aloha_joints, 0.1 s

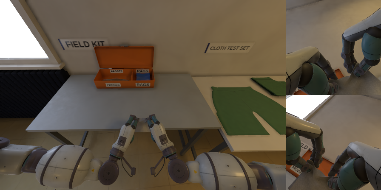R joints 54 53 -90 133 -74 -66 103, 505 -36 921, 84 31 -45, 41 19 89, 0, tips 23 50 152, 30 70 154, 6 69 154. L joints 70 51 -110 131 -75 -80 107, 505 42 918, 87 -29 -41, -37 16 -91, 0, tips 22 -52 150, 29 -71 153, 6 -70 153. Torso joints 482. Base. Head 0 45. Camera 196 0 1448, 71 0 -71, 0 -100 0
[1.220, 0.885, -1.920, 2.293, -1.304, -1.391, 1.870, 0.00, 0.022, -0.052, 0.150, 0.029, -0.071, 0.153, 0.006, -0.070, 0.153, 0.937, 0.929, -1.575, 2.319, -1.294, -1.152, 1.797, 0.00, 0.023, 0.050, 0.152, 0.030, 0.070, 0.154, 0.006, 0.069, 0.154, 0.482, 0.000, 0.000, 0.000, 0.001, 0.786]

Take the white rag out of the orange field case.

[1.224, 0.885, -1.913, 2.287, -1.284, -1.380, 1.877, 0.00, 0.023, -0.066, 0.145, 0.029, -0.060, 0.149, 0.006, -0.067, 0.151, 0.945, 0.930, -1.570, 2.315, -1.268, -1.138, 1.792, 0.00, 0.024, 0.068, 0.145, 0.029, 0.055, 0.148, 0.006, 0.062, 0.151, 0.482, 0.000, 0.000, 0.000, 0.001, 0.786]
